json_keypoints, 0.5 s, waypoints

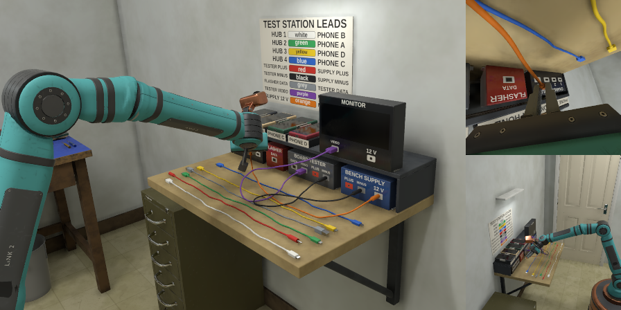R 954 150 74, 57 61 -56, -73 68 0, 10. Camera 67 -878 535, 59 74 -33, 77 -64 -7
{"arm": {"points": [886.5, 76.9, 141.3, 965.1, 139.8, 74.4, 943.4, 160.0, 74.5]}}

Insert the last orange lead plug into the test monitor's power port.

{"arm": {"points": [782.7, 71.1, 223.0, 877.1, 103.5, 155.6, 868.7, 121.7, 155.7]}}
